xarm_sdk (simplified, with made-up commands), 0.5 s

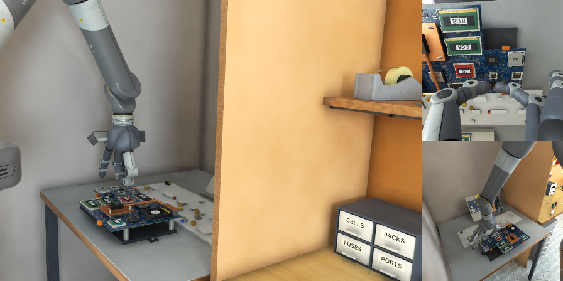R 544 -54 76, 0 -2 -100, 57 82 -2, 7, tips 0 -16 158, 30 118 162, 0 14 160, -30 118 162. Base. Camera -464 -777 437, 90 40 -18, 41 -91 4
arm.set_servo_cartesian([543.6, -54.3, 75.5, -178.8, 0.5, 144.9])
arm.set_gripper_position(38)
arm.move_thumb(0.0, -16.2, 157.7)
arm.move_index(30.3, 118.1, 162.4)
arm.move_middle(0.0, 13.9, 160.1)
arm.move_ring(-30.3, 118.2, 162.0)
base.move(0.0, 0.0, 0.0)

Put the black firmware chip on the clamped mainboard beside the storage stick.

arm.set_servo_cartesian([538.5, -47.5, 72.9, -178.4, 0.1, 149.8])
arm.set_gripper_position(23)
arm.move_thumb(0.0, -15.9, 157.4)
arm.move_index(30.3, 118.1, 162.1)
arm.move_middle(0.0, 12.0, 159.1)
arm.move_ring(-30.3, 117.9, 162.2)
base.move(0.1, 0.0, 0.0)
